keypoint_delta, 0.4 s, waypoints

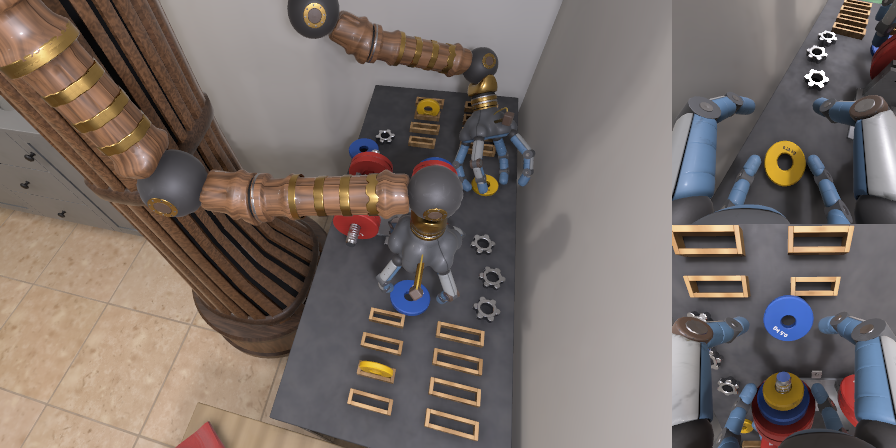R 109 738 355, 2 100 5, -50 -4 87, 135, tips 0 -77 179, 77 0 179, 0 78 179, -78 0 179. L 326 770 601, 12 67 -73, -62 -52 -58, 114, tips 0 67 179, 67 0 179, 1 -67 179, -67 1 179. Base. Camera 1621, -8 84 54, 100 9 0

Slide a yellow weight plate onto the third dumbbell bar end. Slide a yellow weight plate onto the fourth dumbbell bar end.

R500500500503501496499500504t500500500i500500500m500500500r500500500 L500506503513512514484488487t500491499i491500499m499510499r509499499 B500500500
